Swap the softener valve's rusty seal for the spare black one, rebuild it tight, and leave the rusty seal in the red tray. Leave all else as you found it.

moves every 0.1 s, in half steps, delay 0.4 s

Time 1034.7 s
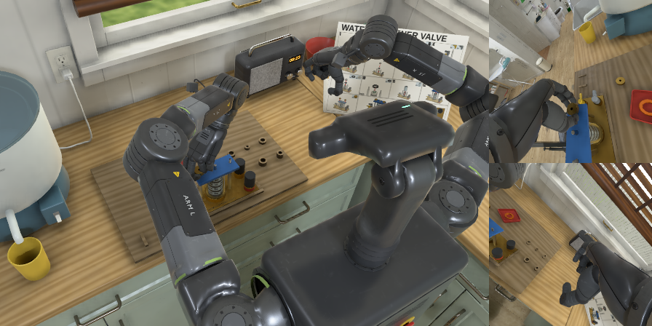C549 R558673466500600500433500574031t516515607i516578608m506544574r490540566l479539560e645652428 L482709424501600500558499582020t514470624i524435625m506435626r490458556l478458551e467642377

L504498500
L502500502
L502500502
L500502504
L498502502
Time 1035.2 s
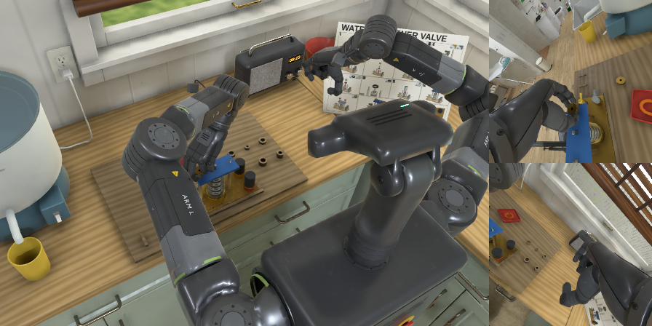C549 R558673466500600500433500574031t516515607i516578608m506544574r490540566l479539560e645652428 L482710424500600500558499582020t515470624i524434625m506435626r490458556l478458551e467642377

L498500500t501489497i498509498m500510496r500499500
L500498498
L500498498
hold
hold
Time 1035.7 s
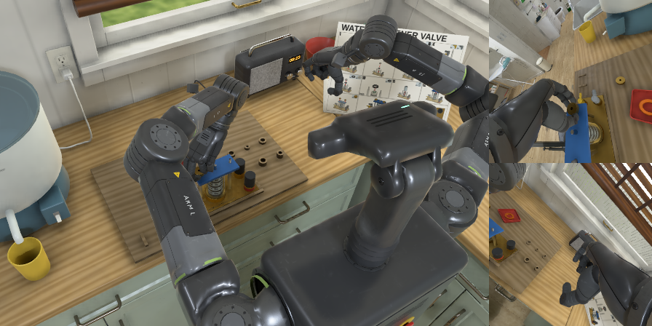C549 R558673466500600500433500574031t516515607i516578608m506544574r490540566l479539560e645652428 L482710424500600500558500582020t515470624i524434625m506435626r490457556l478458551e467643377

L500496498500546502500t501486496i499510497m500511496
L500498496498592502500t501480494i498513496m500514495
L498496496500614502500t501479493m500514494
L498496496500616500500
L498498498500618500500
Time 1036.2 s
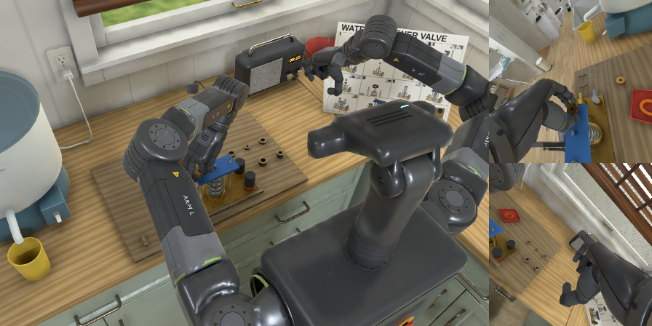C549 R558673466500600500433500574031t516515607i516578608m506544574r490540566l479539560e645652428 L482710424500600500566500575020t516470624i523434626m506435625r490457556l478458551e467641376

L498498498500616500500
L498496498500614500500e444470444
L500496498500614500500
L500498498500614500500
L500496498500616498500
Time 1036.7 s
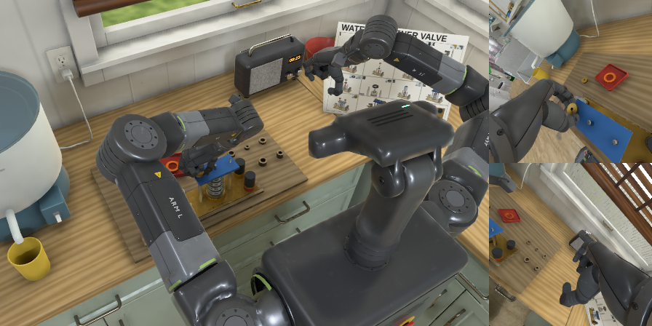C549 R558673465500600500433500574031t516515607i516578608m506544574r490540566l479539560e645652428 L482710424499600500598501481019t516470624i523435625m506436625r490457556l478458551e456632367

L500496498500612498500
L500498498500606500500t500481494i499510497m500510496e452506436
L500498498500592500500t500492498i500504499m500504499e474490453
L502498496500574498500t500501500i500499500m500499500
L502498496500564498500t500501500m500499500
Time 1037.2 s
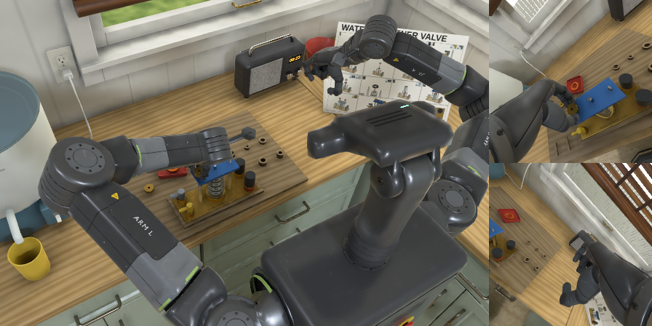C549 R557673466500600500433500574031t516515607i516578608m506544574r490540566l479539560e645652428 L481710424499600499535499406019t516471624i523436625m506437625r490457556l478458551e439631348

L500498498500552500500t500502500i499498500m500498500
L498498498500512500500t500502500i500498500m500499500e492512496
L500498496500468500500t500504500i500495500m500495500e494518502
L502498496502446500500t499504500r500500503l500501501e492530506
L500500498502432500500r500502506l501502505e495542516
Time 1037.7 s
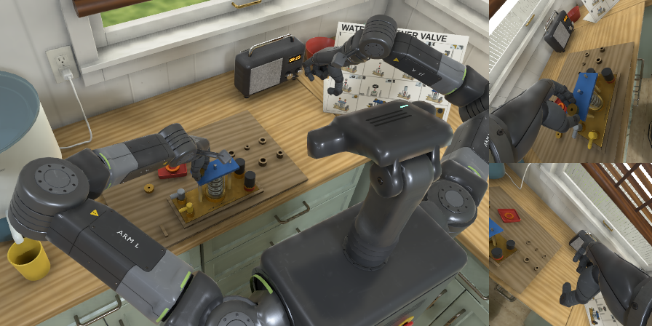C549 R558673466500600500433500574031t516515607i516578608m506544574r490540566l479539560e645653428 L481710424499600499469499405024t516473624i523434625m506434625r490457556l478458551e434631341

L498498500502414502500r500501504l500502504e511528538
L500498498500398502500r500502506
L502496500502390502500l500501505
L502498500502384502500r500502503
L502498498500384502500r500500502e577494583
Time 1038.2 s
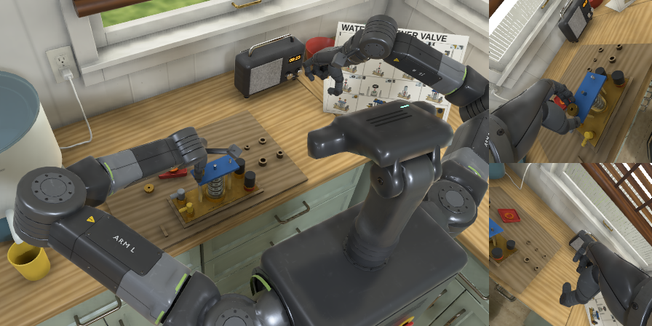C549 R558673466500600500433500574031t516515607i516578608m506544574r490540566l479539560e645653428 L481711424500600499518499402033t515477624i523429625m506430626r490458561l478460554e434638344

L502498496500384502500t500496500i500503500m500504500r500500502
L500498496500384502500t500495500i500505500m500506500e574508568
L500500496498382500500t500495500
L500498496498382500500t500495500i500505500m500505500e570508550
L500500496498384500500t500498500i500505500m500501500e571494542
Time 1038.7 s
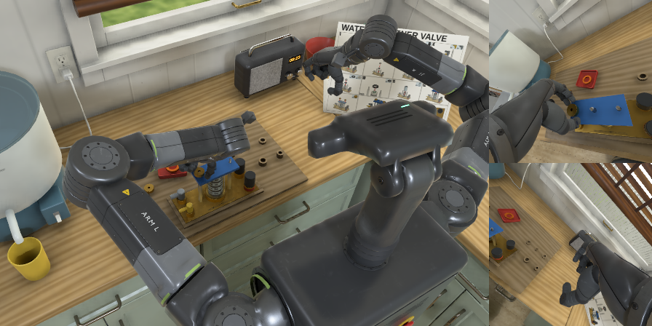C549 R558673466500600500433500574031t516515607i516578608m506544574r490540566l479539560e645652428 L482710424500600500593500463032t515477624i523430625m506430626r490460565l478461559e449638364

L500496498500386502500t501492498i500504499m500505498r500500499l501499499
L500496498500406502500t502482494i499507497m500508496r500500497l501499497
L500498498500488500500t503476491i498511496m499513494
L500496496500568500500t503478492r500500497
L498496496500608500500t502478493i498513496m499513495r500500497l501500498e475452473
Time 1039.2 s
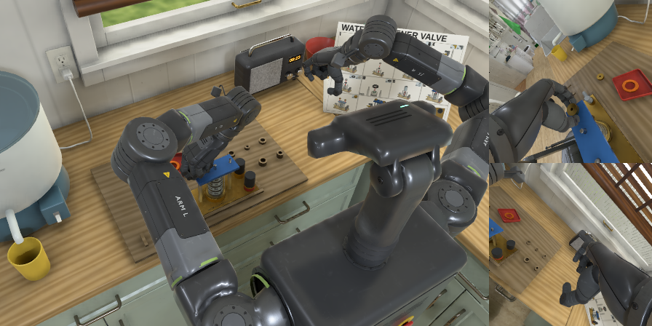C549 R558673466500600500433500574031t516515607i516578608m506544574r490540566l479539560e645653428 L481710424499600499572501570022t515472624i524435626m506435626r490460566l479461559e466640375

L498496496500616500500l501499498
L498496496500616498500r500500497l500499498e449470458
L498496498500616498500t500478492r500500497l500500498
L498496498500616500500
L500496498500614500500t499477492m501511496r500499497l500499498
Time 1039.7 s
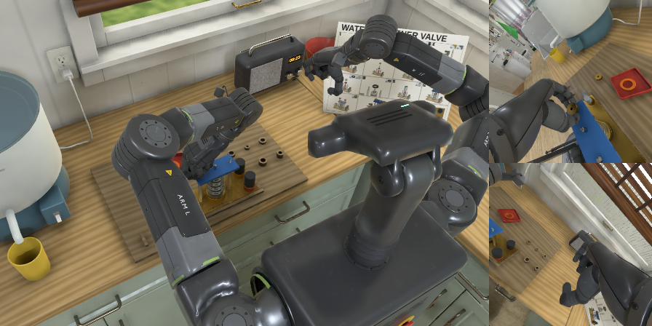C549 R558673465499600500433500574031t516515607i516578608m506544574r490540566l479539560e645652428 L482710424499600500598501521019t517470624i523435625m505437625r490460561l479460555e462635372

L500496498500614500500
L500496498500614498500
L500496498500612498500t500477492i499511497r500499499l500499498
L500498496500604500500t500482494i499509497m500509496l500500499e454506435
L500498496500590500500t500493498i499503499m500504499e474492453
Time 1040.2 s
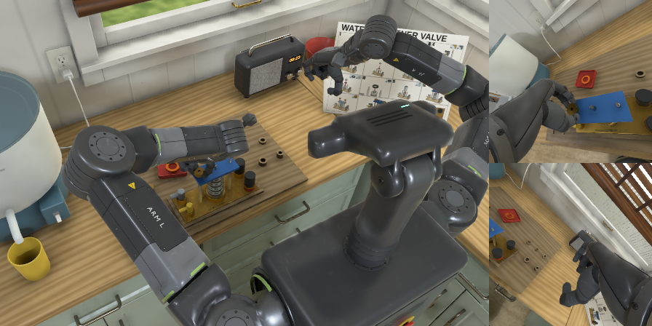C549 R558673466500600500433500574031t516515607i516578608m506544574r490540566l479539560e645652428 L482710424499600499559500419019t516470624i523436625m506436626r490459557l478459552e445631356

L500498498500574498500t500501500i499500500m500499500r500501501l500500501
L500498498500564498500t500501500i499499500l500500501
L500496498500548498500t500501500i500498500m500498500
L498498496500502500500t500501500i500497500m500498500e492514496
L500500496500460500500t499504500i500495500m500494500l501501501e492524502
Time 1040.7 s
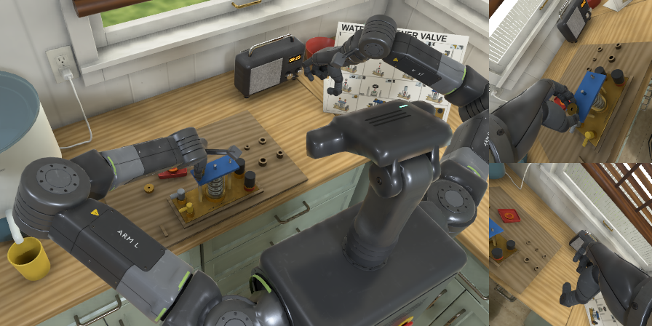C549 R558673466500600500433500574031t516515607i516578608m506544574r490540566l479539560e645653428 L481710424499600499482499402022t516472624i523435625m506435626r490459557l478458552e434632342

L500500496502440500500t499505500m500495499r500500503l501502503e494538512
L500498498502422500500t499504500l500501502e503544528
L500496500502402502500l501502503
L502498500500388502500r500500502l501502503
L502496500500386502500r500500502
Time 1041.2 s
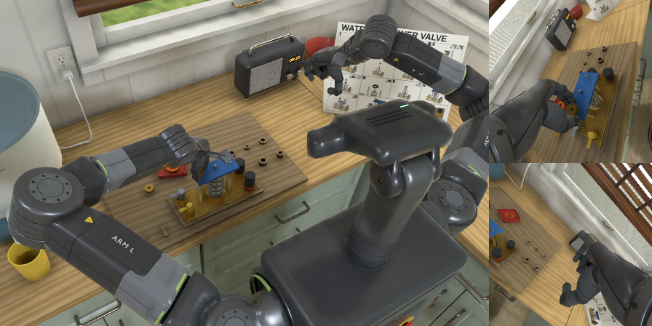C549 R558673466500600500433500574031t516515607i516578608m506544574r490540566l479539560e645652428 L481711423499600499492499400031t516476624i523430625m506430626r490459558l478460553e432637341

L502498498500384502500r500500502l500500502e571492584
L500498498500384502500t500499500r500500504l500499503e577494579
L500498496500384502500t500495500i500504500m500504500
L500498496500384502500e572514564
L500500496498384502500t500495500i500504500m500504500e576500556
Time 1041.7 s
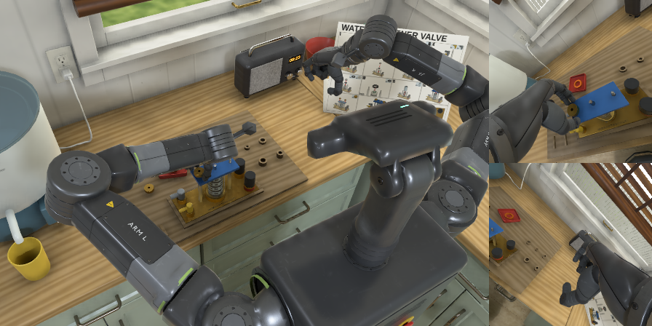C549 R558673466500600500433500574031t516515607i516578608m506544574r490540566l479539560e645652428 L482710424500600500578500437033t515478624i523430625m506429625r490459562l479462557e443640358

L500498496498384502500t500496500i500504500m500504500e576492548
L500496498500384502500t500501500i500504500m500504500e567490536
L500498498500386500500t500501500i500501500m500504500
L500496498500444500500t501493498i500502499m500501499e524506513
L500498496500532500500t501484496i499507498m500506497r500500498l500500498
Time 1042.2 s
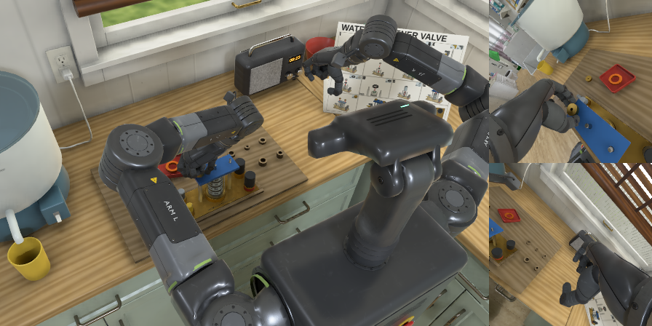C549 R558673466500600500433500574031t516515607i516578608m506544574r490540566l479539560e645652428 L481710424499600500594501535024t515473625i523434625m506433625r490459566l479461560e461640373

L500496496502594500500t502476493i499511497m500510496r500500497l501500497
L500496496500614500500t501484496i499508498m500507498
L498498496498616500500t501483494i499509497m500508497r500500497l501499497
L498498496498616498500t501481493i498510496m500509496r500500497
L498498498500616498500t501479492i498511496m499510495l500500498
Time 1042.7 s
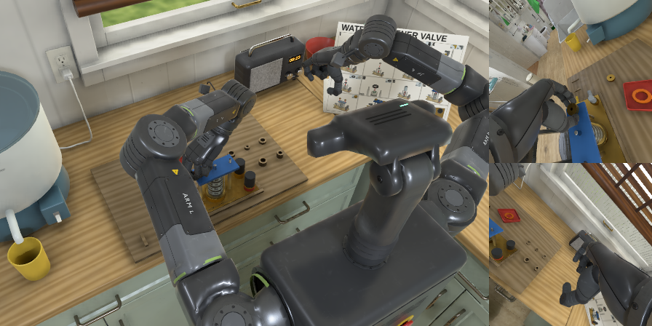C549 R558673466500600500433500574031t516515607i516578608m506544574r490540566l479539560e645652428 L482710424499600500586501550020t516470624i524435625m506435625r490459564l479461558e465637374

L498496498500614498500r500500497l500500498
L498496496500614500500t502478492i498510497m500509496l500500498
L498496496500616500500r500499497l500499498
L498496498500614498500
L498496498500610498500
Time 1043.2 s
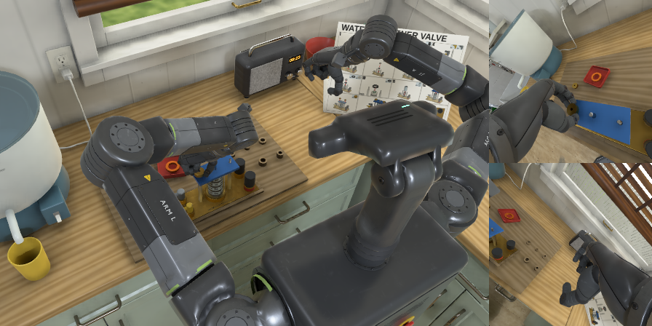C549 R558673466500600500433500574031t516515607i516578608m506544574r490540566l479539560e645652428 L482711424500600499587500451019t515470624i524436625m505436624r491460560l479460555e451630362

L498498498500598498500t500488496i499506498m500505498e464500445
L500498498500578498500t500499500i500501500m500501500r500501501
L500496498500564498500t500501500i500499500m500499500
L500498498500560498500t500501500i500499500m500499500
L498498498502546498500t500502500i500498500m500498500e492508490
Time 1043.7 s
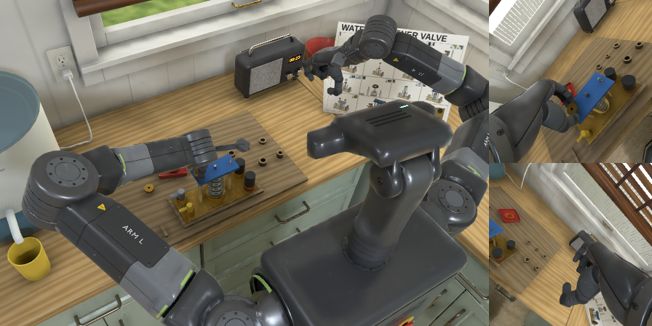C549 R557673466500600500433500574031t516515607i516578608m506544574r490540566l479539560e645652428 L481711424499600499499499400020t516470624i523435625m506435624r491459558l479460553e436632344

Lt500502500i500497500m500498500
L498496498500506500500t500503500m500496500
Lm500498500
L500498498500500500500t500503500r500500502l500501502
Lt499502500i500499500l500502503
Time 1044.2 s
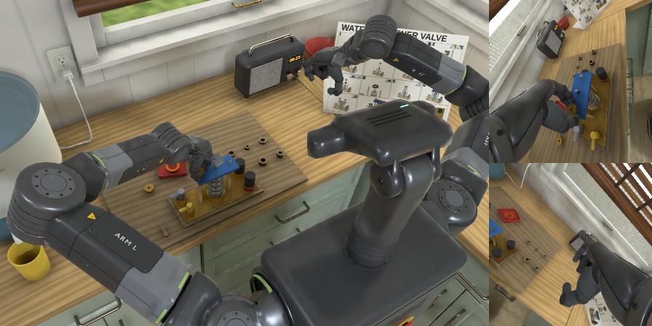C549 R558673466500600500433500574031t516515607i516578608m506544574r490540566l479539560e645652428 L481711424499600500463500407026t516473624i524433625m506432625r491460558l479460553e433632340

Li500498500m500499500r499499504l500501505
L500498496500484500500r499500504e498504500
L500498496500460500500r500500504e494520502
L500498498500442500500r500501503l500500502e492536508
L500498498502434500500r500500502
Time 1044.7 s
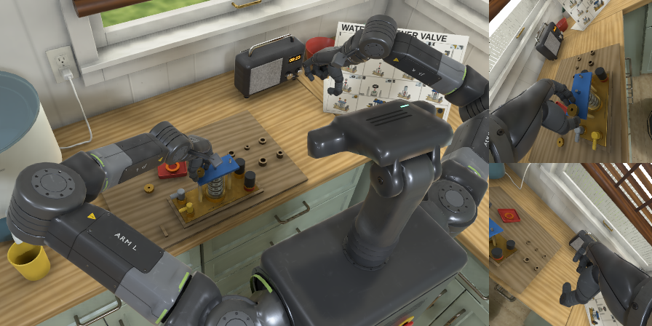C549 R558673466500600500433500574031t516515607i516578608m506544574r490540566l479539560e645652428 L481710424499600499463499407032t515477624i524430625m506430625r490459562l479461556e433632340

L500498498502422500500
L502498498502406500500r500500501
L502498498500392500500
L502498498500388500500
L500498498500384500500e575494584
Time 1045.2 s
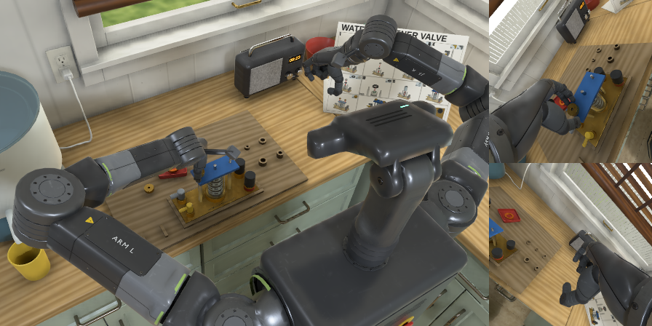C549 R558673466500600500433500574031t516515607i516578608m506544574r490540566l479539560e645652428 L481710424500600499512499401032t515477624i524429625m506429625r490460565l478461559e433637343

L500500498498382502500
L500498498498384502500t500496500i500505500m500504500
L502500496498384500500i500509500
L500500494498384500500t500496500i500504500e566516552
L500500494498384500500t500497500i500504500m500504500e563510544
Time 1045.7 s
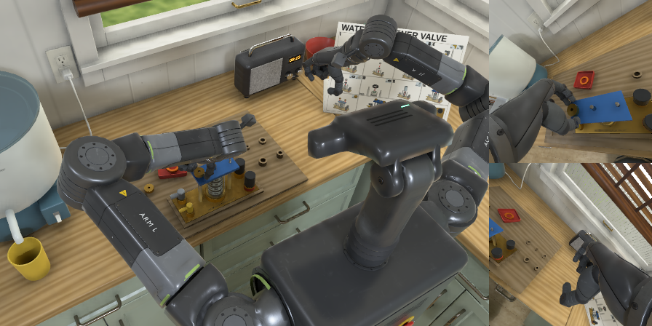C549 R558673466500600500433500574031t516515607i516578608m506544574r490540566l479539560e645652428 L481710424500600501590500457032t515477624i524429625m506429625r490460566l478461559e449636362

L500498496498384500500t500497500i500499500e559506536
L500498498500386500500t500502500m500504500
L500498498500452500500t501495499i499503499m500501500
L500498498500540500500t501486496i499508498m500506497r500500498l501500498e498482494
L500498496502598500500t502477493i498512497m500510496r500500497
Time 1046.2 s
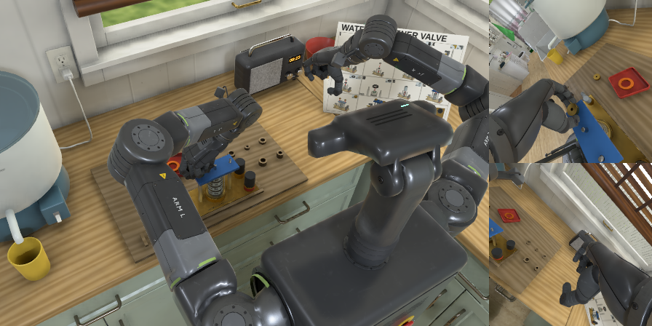C549 R558673466500600500433500574031t516515607i516578608m506544574r490540566l479539560e645652428 L481711424500600500583500556023t515473624i524435625m506435625r490460566l478461559e464640375

L500498496502614500500t502481494m500509496l501499497
L500496498500616500500t502479493i498512496m499510496r500500497
L500496498500616500500r500500497l501500498e444476454
L498498498500614498500l500500498
L500498498500614498500r500500497l500500498
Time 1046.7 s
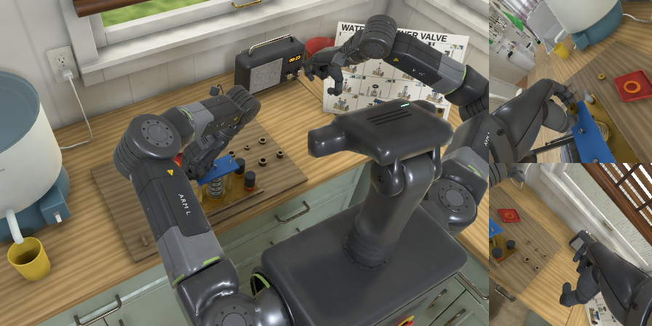C549 R558673465500600500433500574031t516515607i516578608m506544574r490540566l479539560e645652428 L482711424500600500598500519020t516470624i524435625m506435625r490460563l479460557e462636372

L500496496500614500500
L500496496502616500500r500499497l500499498
L500498498502612500500e435504422
L500498498500608498500
L500498496500598498500t501489497i499505499m500504499e466498445
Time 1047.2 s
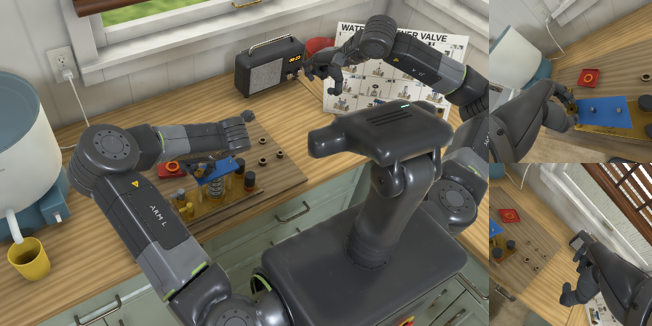C549 R558673466500600500433500574031t516515607i516578608m506544574r490540566l479539560e645652428 L482711424500600499574499432019t515470624i523436625m505436624r490460560l479460554e446632358

L500498498500580498500t501500500i500500501m500501500r500501501l500501501
L500498498502566500500t500501500i500499500m500499500
L500498498502560500500t500502500i500499500m500498500
L500498496500526500500t499501500i500498500m500497500
L500498496500478500500t499502500i500497500m500497500e494516500
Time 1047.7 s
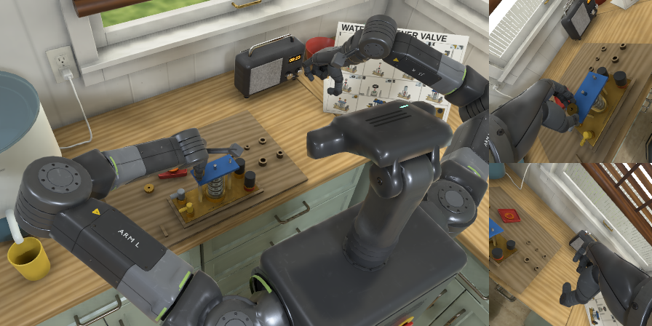C549 R557673466500600500433500574031t516515607i516578608m506544574r490540566l479539560e645652428 L481711424500600499493499400021t515471624i523435625m505436625r490460558l479459553e435632342

L500498496500448500500t499503500i500496500e492532506
L500498498502434500500i500498500m500498500r500500501l500500501e492546514
L500498500500416500500i500498500r500500502l500500502e509536536
L500498498500396500500m501498500
L500498500500386502500t500501500r500500502
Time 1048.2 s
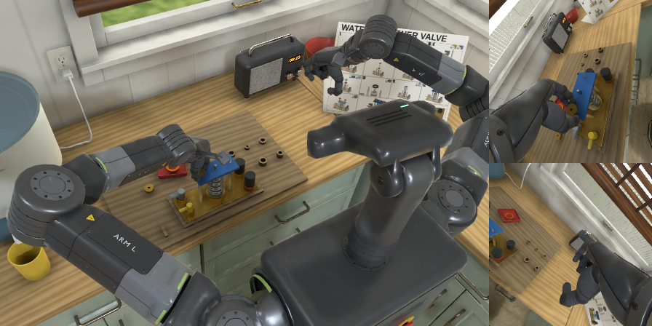C549 R558673466500600500433500574031t516515607i516578608m506544574r490540566l479539560e645652428 L482711424500600499487499401028t515475624i523432625m505432625r490460559l478460553e432636341

L502496500500382504500r500500502l500500502
L502498498500384502500i500499500r500500502e579486585
L502498496500382502500t500497500i500503500m500502500r500499504l501501504
L500496496498384502500t500495500i500505500m500504500
L500500496496384500500e568520560
